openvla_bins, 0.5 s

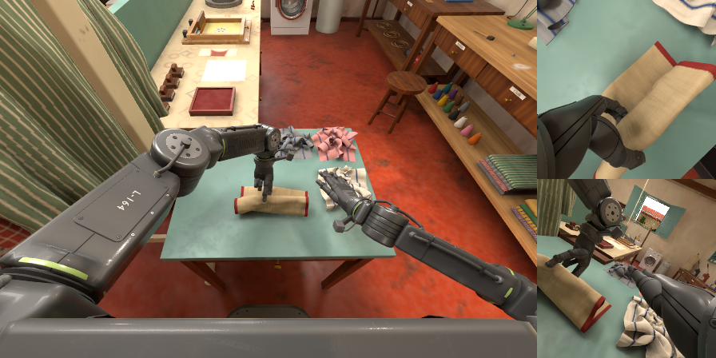R 166 66 618, -29 35 89, -8 -93 35, 24, tips 47 87 63, 22 120 81, 4 127 89, -14 121 82, -34 104 70. L -10 63 685, -12 99 -8, -8 -9 -99, 53, tips 13 -7 104, 20 -72 105, 5 -72 105, -9 -36 47, -18 -35 43. Base. Head 0 54. Camera 1439, 0 -58 -82

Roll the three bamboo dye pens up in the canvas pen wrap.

128 128 128 128 128 128 76 128 128 128 128 128 128 128 128 128 128 128 128 128 128 128 128 130 118 126 126 129 119 128 128 128 128 128 128 128 128 128 128 128 128 128 128 128 128 128 128 128 128
